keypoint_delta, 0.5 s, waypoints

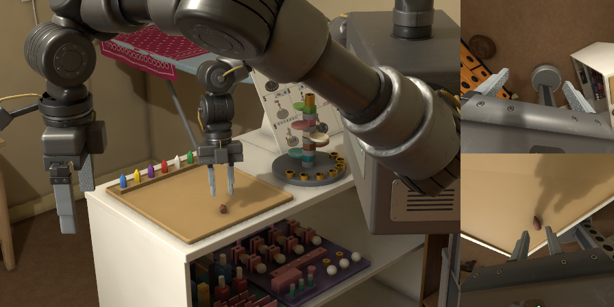R -47 842 1687, 3 98 -21, 99 0 14, 33. L -221 466 908, 0 100 0, 2 0 100, 110. Camera 1688, -1 40 92, 100 3 0

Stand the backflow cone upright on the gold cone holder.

R500544500498499498498499498 L500501500501500499501500499
